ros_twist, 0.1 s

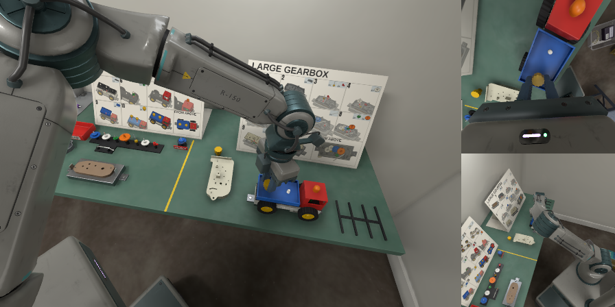R 572 -14 95, 0 0 -100, -46 -89 0, 24. Camera 266 -129 550, 51 42 -75, 67 -74 5

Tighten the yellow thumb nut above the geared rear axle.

twist: {linear: {x: 0.000, y: 0.000, z: 0.000}, angular: {x: 0.00, y: 0.00, z: 0.00}}
gripper: {position: 0.018}
